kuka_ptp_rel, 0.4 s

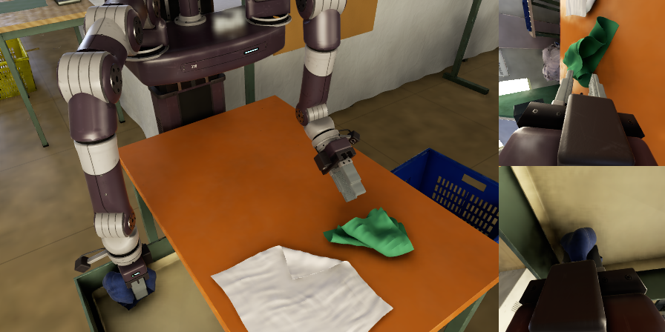R joints 33 92 -5 83 1 9 -124, 395 -409 711, 0 0 -100, 100 -1 0, 20. L joints -15 70 16 102 8 -66 -88, 549 88 868, 84 -9 -53, -53 5 -85, 33. Torso joints 806. Base. Camera 992 -461 1481, -67 41 -62, 54 84 -3

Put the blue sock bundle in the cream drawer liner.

R: PTP_REL {A1 0.06, A2 1.39, A3 0.01, A4 -1.60, A5 0.08, A6 0.19, A7 -0.14}
R: GRIP(11.8)
L: PTP_REL {A1 -0.01, A2 3.56, A3 -3.13, A4 0.01, A5 -0.14, A6 -2.84, A7 0.06}
